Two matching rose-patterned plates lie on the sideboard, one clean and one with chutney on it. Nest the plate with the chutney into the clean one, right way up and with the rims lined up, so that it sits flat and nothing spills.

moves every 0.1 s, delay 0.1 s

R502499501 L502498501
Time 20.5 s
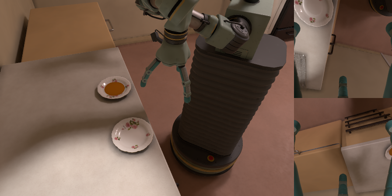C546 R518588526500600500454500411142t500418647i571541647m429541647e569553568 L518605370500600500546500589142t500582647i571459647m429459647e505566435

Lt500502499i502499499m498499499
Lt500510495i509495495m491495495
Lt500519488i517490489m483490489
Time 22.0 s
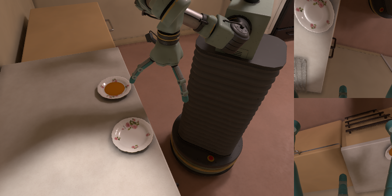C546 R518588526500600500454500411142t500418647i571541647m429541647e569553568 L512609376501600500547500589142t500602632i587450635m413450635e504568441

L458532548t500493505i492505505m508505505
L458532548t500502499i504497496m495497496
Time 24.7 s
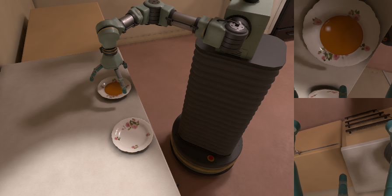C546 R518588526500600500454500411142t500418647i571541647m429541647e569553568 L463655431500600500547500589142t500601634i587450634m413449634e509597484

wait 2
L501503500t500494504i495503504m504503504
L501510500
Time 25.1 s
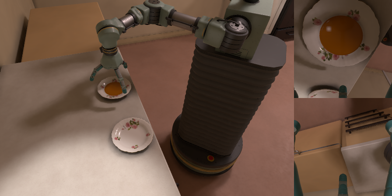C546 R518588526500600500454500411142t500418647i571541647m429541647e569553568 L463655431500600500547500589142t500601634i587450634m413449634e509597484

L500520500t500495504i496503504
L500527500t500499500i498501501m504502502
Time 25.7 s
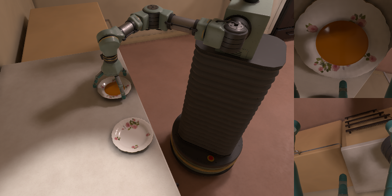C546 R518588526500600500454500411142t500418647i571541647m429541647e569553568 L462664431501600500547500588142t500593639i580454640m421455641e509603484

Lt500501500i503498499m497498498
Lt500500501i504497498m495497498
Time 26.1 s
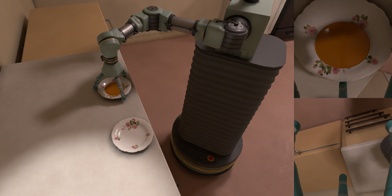C546 R518588526500600500454500411142t500418647i571541647m429541647e569553568 L462666431500600500547500589142t500591641i580453640m421454641e509605484

Lt500490504i499501501m501500500
Lt500500499i494504503m506503503
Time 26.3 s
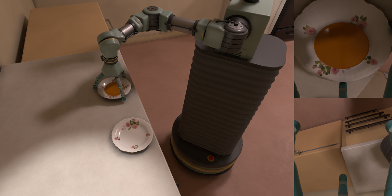C546 R518588526500600500454500411142t500418647i571541647m429541647e569553568 L462666431500600500547500588142t500583645i580453640m420454640e509605484

Lt500498501i489507506m511506506
Lt500494502i484509507m515509507
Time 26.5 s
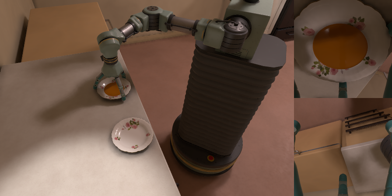C546 R518588526500600500454500411142t500418647i571541647m429541647e569553568 L462666431500600500547500588142t500583645i578455641m423455642e509605484

hold
hold
hold
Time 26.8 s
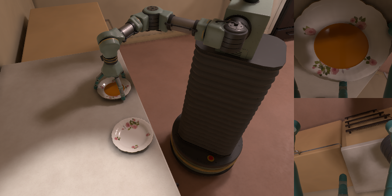C546 R518588526500600500454500411142t500418647i571541647m429541647e569553568 L462666431500600500547500588142t500582646i577457642m424457643e509605484

Lm513507505
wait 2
L502493500500499500500
L502486499500498500500
L504474494500497500500
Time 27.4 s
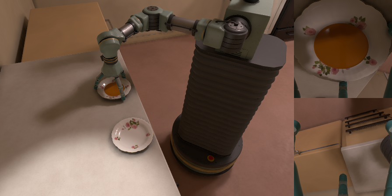C546 R518588526500600500454500411142t500418647i571541647m429541647e569553568 L462666431500600500547500589142t500582646i577457642m425457643e509605484

L507464486500497501500
L514464470500497501500
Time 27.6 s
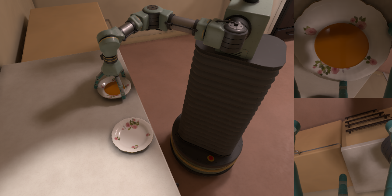C546 R518588526500600500454500411142t500418647i571541647m429541647e569553568 L462663430500600500545500589142t500582645i576457643m425457643e508603484

L520471454500497500500
L525483441500497500500
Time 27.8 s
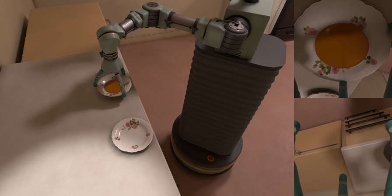C546 R518588527500600500454500411142t500418647i571541647m429541647e569553568 L464658428500600500544500590142t500582645i576457643m425457643e508599482

L527493434500497500500
L528499432500497500500
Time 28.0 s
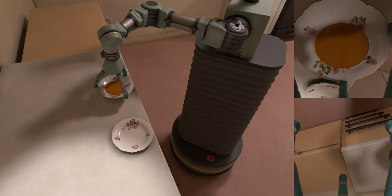C546 R518588527500600500454500411142t500418647i571541647m429541647e569553568 L467654419500600500542500591142t500582645i576457643m425457643e506597478

L528501431500497500500
L529502432500497500500
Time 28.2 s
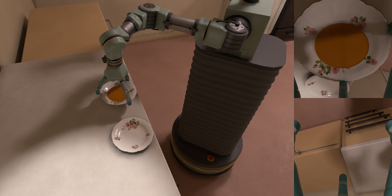C546 R518588526500600500454500411142t500418647i571541647m429541647e569553568 L470654409500600500541500591142t500582645i576457643m425457643e503597471

L529502432499497500500
L529502432499497500500i488505505m513506505e489510444
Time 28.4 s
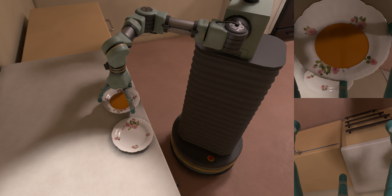C546 R518588526500600500454500411142t500418647i571541647m429541647e569553568 L474655398500600501540499592142t500582645i576457643m425457643e500598463

L528501432499497500500e491511440
L526501436e494510442
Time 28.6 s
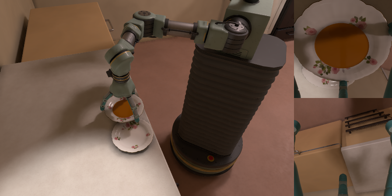C546 R518588526500600500454500411142t500418647i571541647m429541647e569553568 L478656388500600500538500592142t500582645i576457643m425457643e498599455

L524500443499497500500
L519501456
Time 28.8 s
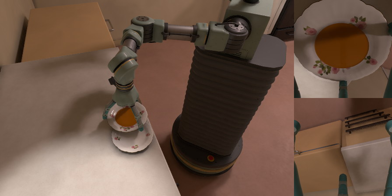C546 R518588526500600500454500411142t500418647i571541647m429541647e569553568 L482656378500600500537500593142t500582645i576457643m425457643e497601446

L515500469499497500500
L509499482
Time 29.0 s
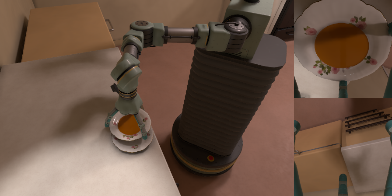C546 R518588526500600500454500411142t500418647i571541647m429541647e569553568 L485657369500600500536500593142t500582645i576457643m425457643e496602438

hold
hold
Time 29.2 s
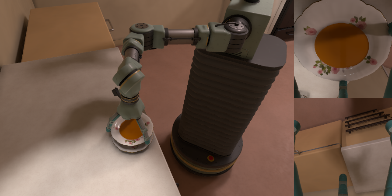C546 R518588526500600500454500411142t500418647i571541647m429541647e569553569 L487657366500600500534500594142t500582645i576457643m425457643e496602435

hold
hold
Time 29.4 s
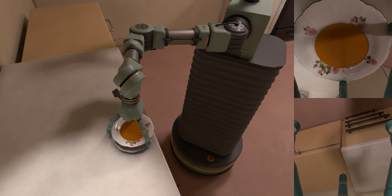C546 R518588526500600500454500411142t500418647i571541647m429541647e569553569 L487657365500600500534500594142t500582645i576457643m425457643e496602434

L501503500500500501500
L501509500
L501515500
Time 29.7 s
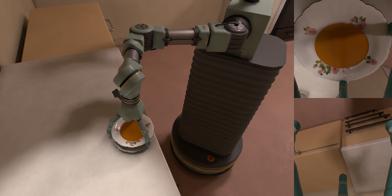C546 R518588526500600500454500411142t500418647i571541647m429541647e569553568 L487657365500600499534500594142t500582645i576457643m425457643e496602434

L501517500
L501515500
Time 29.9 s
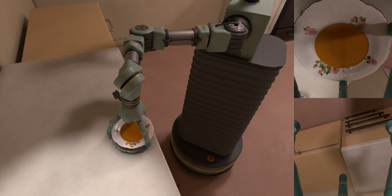C546 R518588526500600500454500411142t500418647i571541647m429541647e569553568 L487659365500600500534500594142t500582645i576457643m425457643e496604434

L501511501t500492503i489505505
L501506501
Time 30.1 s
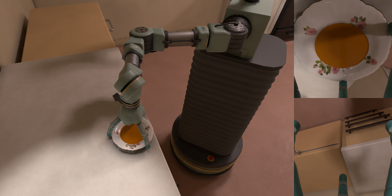C546 R518588526500600500454500411142t500418647i571541647m429541647e569553568 L487662365500600500534500594142t500582645i576457643m425457643e496606434

hold
hold
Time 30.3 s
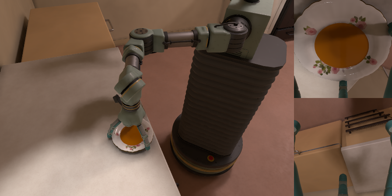C546 R518588526500600500454500411142t500418647i571541647m429541647e569553568 L487664365500600500534500594142t500582646i576457643m425457643e496607434

hold
hold
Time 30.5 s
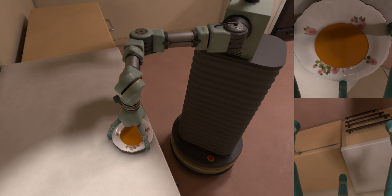C546 R518588526500600500454500411142t500418647i571541647m429541647e569553568 L487664365500600500534500594142t500582646i576457643m425457643e497607434

Lt500496501i495503502m506503503
Lt500499500i500500501m500500501
Lt500501499i501499499m499499499
Lt500503498i502499498m498499498
Li502499498m498499498
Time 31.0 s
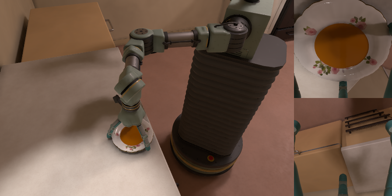C546 R518588526500600500454500411142t500418647i571541647m429541647e569553568 L487664365500600500534500594142t500584645i578456643m423456642e496607434

Lt500502499
Lt500505498i500499500
Lm501500501
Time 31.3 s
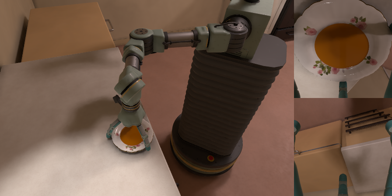C546 R518588526500600500454500411142t500418647i571541647m429541647e569553568 L486664365500600500534500594142t500586644i579455641m422455641e496607434

L502496500t500511493i506496495m494496495
L502491500
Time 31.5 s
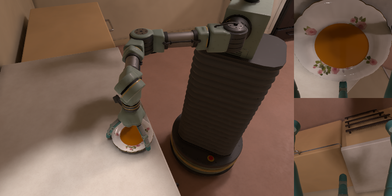C546 R518588526500600500454500411142t500418647i571541647m429541647e569553568 L486664365500600500534500594142t500589642i579455641m421455641e496607434

L502482501i505497496
L503471501
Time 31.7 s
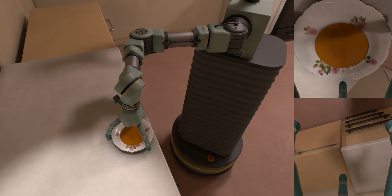C546 R518588526500600500454500411142t500418647i571541647m429541647e569553568 L487664365500600500534500594142t500596638i583452638m418452638e496607434

L507460505
L514451510
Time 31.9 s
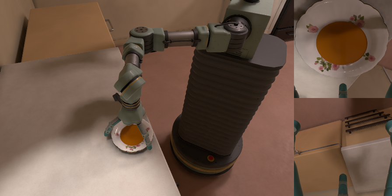C546 R518588526500600500454500411142t500418647i571541647m429541647e569553568 L487661365500600500534500594142t500598636i584451637m416451636e496604434

L522448516
L530448521501500500500
